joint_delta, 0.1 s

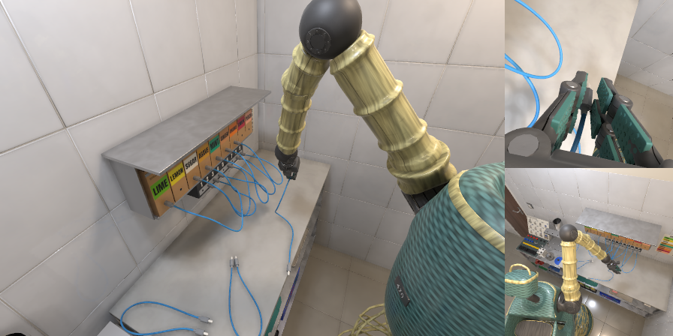R joints 143 -2 -36 134 -56 -14 -50, 425 -581 266, -17 -54 -82, -97 26 3, 16. Torso joints 782. Base. Camera 502 318 919, 10 -81 -57, -99 -10 -2

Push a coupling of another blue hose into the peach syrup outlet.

R578521458507473546399484 B500500500
